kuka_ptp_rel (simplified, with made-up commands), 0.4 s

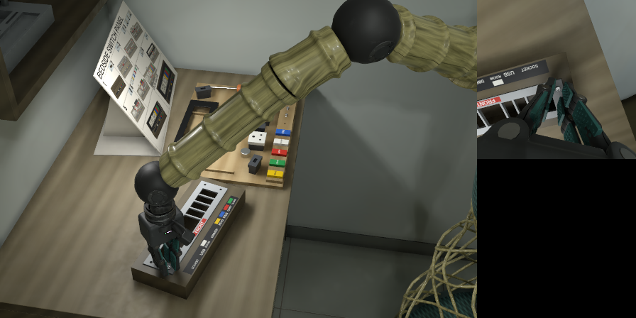R joints 122 -13 -13 78 25 -48 63, 891 -191 846, 0 0 -100, 97 23 0, 16. Torso joints 584. Base. Camera 1052 650 1868, -28 -70 -65, -93 36 0

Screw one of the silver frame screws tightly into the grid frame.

PTP_REL {A1 0.85, A2 3.87, A3 5.56, A4 -0.58, A5 -9.55, A6 1.03, A7 -23.09}
